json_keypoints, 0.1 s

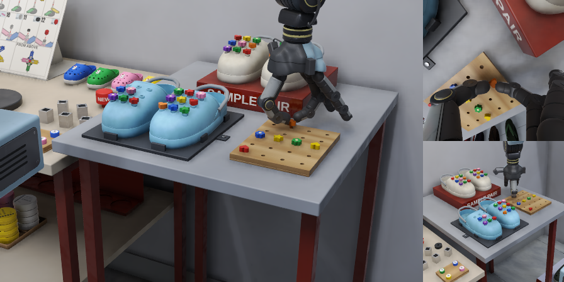R 768 -326 872, 0 -1 -100, 69 -72 1, 9, tips 0 -19 158, 30 116 164, 0 13 161, -30 117 164. Camera -504 -618 1386, 86 32 -40, 36 -93 1
{"arm": {"points": [768.3, -324.8, 991.5, 758.0, -315.4, 871.5, 778.3, -336.4, 871.6], "thumb": [0.0, -19.1, 158.5], "index": [30.3, 116.4, 164.0], "middle": [0.0, 13.5, 160.6], "ring": [-30.3, 116.7, 163.8]}}

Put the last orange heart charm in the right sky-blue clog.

{"arm": {"points": [767.7, -323.1, 1011.1, 760.5, -316.9, 891.1, 774.4, -331.3, 891.2], "thumb": [0.0, -16.1, 156.6], "index": [30.3, 116.3, 164.0], "middle": [0.0, 8.4, 158.3], "ring": [-30.3, 116.6, 163.9]}}
